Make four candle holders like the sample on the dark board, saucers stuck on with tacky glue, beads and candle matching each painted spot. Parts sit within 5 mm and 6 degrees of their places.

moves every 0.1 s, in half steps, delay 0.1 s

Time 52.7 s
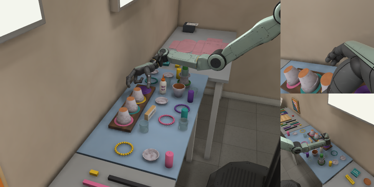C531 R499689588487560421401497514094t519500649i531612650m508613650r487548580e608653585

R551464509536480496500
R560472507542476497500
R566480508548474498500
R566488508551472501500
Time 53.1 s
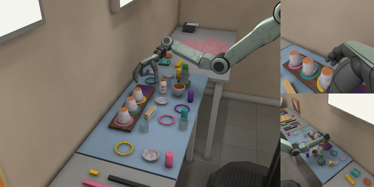C531 R514684591500586448400497495094t519500649i531612650m508613650r487548580e613657581

R564494506551472503500
R562498505550472505500
R564498506550472507500
R566500506549472509500
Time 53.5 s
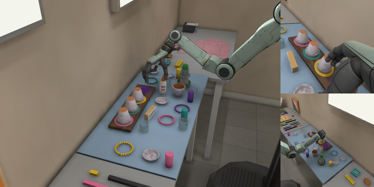C531 R529683594502599485403498474094t519500649i531612650m508613650r487548580e620664575

R567502504546472512500
R569502505546472514500
R570504507548472517500
R574510510547472520500
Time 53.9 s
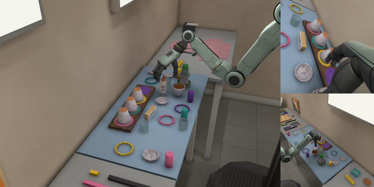C531 R542683597491598517410498457094t519500649i531612650m508613650r487548580e634672566

R576518510544472522500
R574532510540474521500
R564542508535478520500
R546546506527484518500
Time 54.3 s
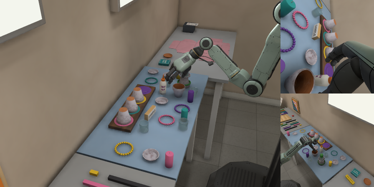C531 R557689600469585541420499440094t519500649i531612650m508613650r487548580e657678553

R526546504519488514500
R510530502511494506500
R502510500504498501500
hold
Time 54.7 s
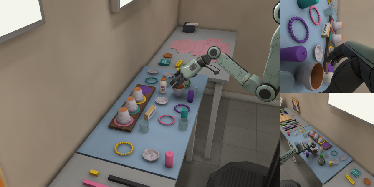C531 R560695601460579547423500436094t519500649i531612650m508613650r487548580e666678547

hold
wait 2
R498500500
hold
R498500498
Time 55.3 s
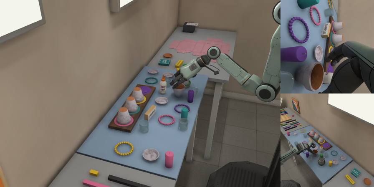C531 R559695601461579547423500436094t519500649i531612650m508613650r487548580e665678547

R500500498
hold
hold
R500522502
R500542502
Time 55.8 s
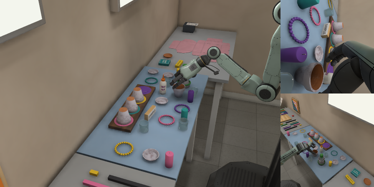C531 R559695601460579547423500436094t519500649i531612650m508613650r487548580e666678547

R500544500
R500536500
R502522500
hold
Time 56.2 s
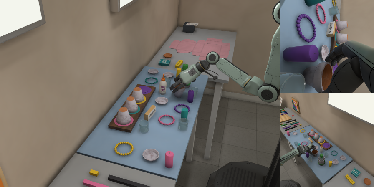C531 R559704601461579547423500436094t519500649i531612650m508613650r487548580e668678545

hold
hold
Rt500503500i500497500m500497500
Rt500507500i500493500m500493500
Rt500510500i500490500m500490500
